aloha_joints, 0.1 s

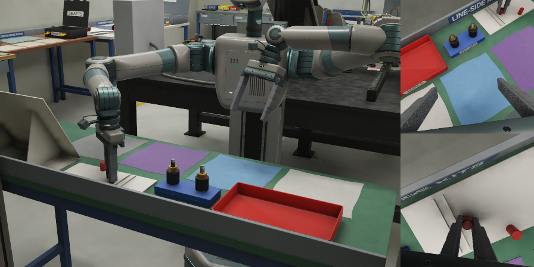R joints 88 41 -90 80 -92 88 -100, 699 -305 28, 0 0 -100, -64 -77 0, 20. L joints 115 39 -90 137 -91 76 -111, 482 86 226, 38 -24 -89, -53 -85 0, 128. Torso joints 622. Base. Camera 1837 370 645, -89 -30 -34, -32 95 1
[1.999, 0.689, -1.571, 2.394, -1.587, 1.326, -1.938, 1.00, 1.531, 0.711, -1.577, 1.403, -1.598, 1.534, -1.752, 0.15, 0.622, 0.000, 0.000, 0.000]

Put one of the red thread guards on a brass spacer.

[1.999, 0.689, -1.571, 2.395, -1.587, 1.326, -1.938, 1.00, 1.533, 0.711, -1.577, 1.402, -1.596, 1.537, -1.752, 0.00, 0.622, 0.000, 0.000, 0.000]
